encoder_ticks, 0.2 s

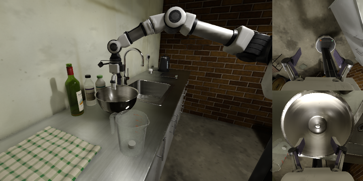R joints 118 34 53 -17 -62 12, 627 -582 165, 0 0 -100, -57 -82 0, 80. L joints 151 0 94 0 -57 0, 563 247 345, 0 0 -100, 0 -100 0, 96. Torso joints 791. Camera 786 90 409, -36 -86 -37, -92 38 2
3385,2438,2646,1852,1348,2187,80,3767,2049,3112,2048,1394,2048,96,791

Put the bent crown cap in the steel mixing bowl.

3407,2437,2637,1844,1316,2190,80,3767,2048,3112,2048,1394,2048,96,791
